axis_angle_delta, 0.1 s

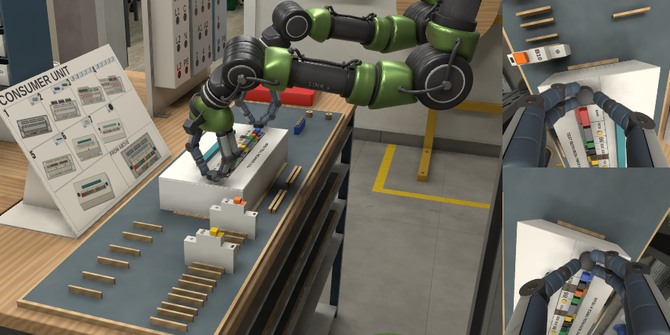R 504 2 995, 0 0 -100, -95 -32 0, 12, tips 0 -15 145, 12 14 147, -12 14 146. L 531 296 987, 0 0 -100, 94 -35 0, 17, tips 0 17 145, 12 -17 146, -12 -17 146. Base. Camera 214 1382 1509, 20 -89 -41, -97 -22 1

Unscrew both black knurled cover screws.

right position: 0.0 0.0 0.7; rotation: -0.41 -0.11 0.91 0.2; gripper: 2.8; thumb: 0.0 -0.8 0.0; index: 0.0 0.9 0.0; middle: 0.0 0.9 0.0
left position: 0.0 0.0 0.0; gripper: 0.2; thumb: 0.0 -0.7 -0.3; index: 0.0 0.5 -0.1; middle: 0.0 0.5 -0.2
base: 0.0 0.0 0.0
